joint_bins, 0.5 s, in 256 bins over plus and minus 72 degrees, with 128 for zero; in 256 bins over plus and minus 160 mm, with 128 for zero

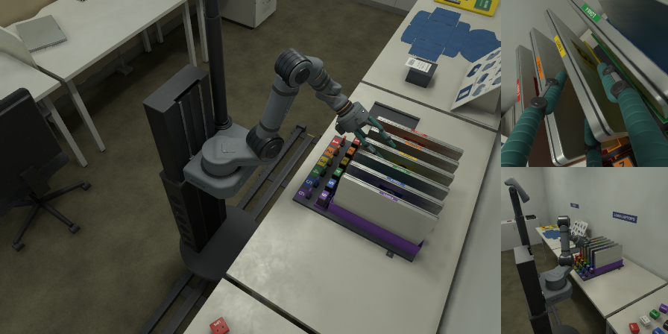R joints -36 -29 11 131 -102 57 -61, 547 326 208, 84 0 -55, 0 -100 -1, 56. Torso joints 681. Base. Camera 591 -631 1192, -33 51 -79, 84 54 0

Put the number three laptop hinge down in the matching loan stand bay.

128 128 128 128 128 128 128 119 128 128 128 128
